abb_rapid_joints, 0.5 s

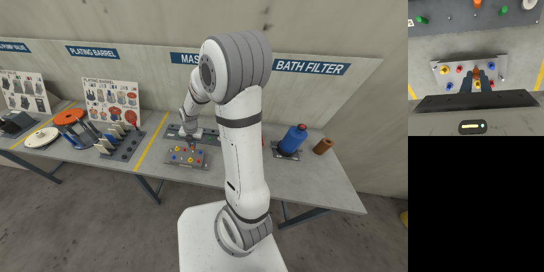R joints -15 19 124 0 37 37, 464 111 103, -1 0 -100, -36 -93 0, 17. Torso joints 514. Camera 0 135 694, 66 -13 -74, -19 -98 0
MoveAbsJ [-15.4,19.4,123.7,0.2,37.2,36.6], vmax, fine, tool0;
g_MoveTo 16.9;
Set_torso [514.2];

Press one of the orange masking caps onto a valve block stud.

MoveAbsJ [-15.2,22.8,124.6,0.2,32.8,36.4], vmax, fine, tool0;
g_MoveTo 0.1;
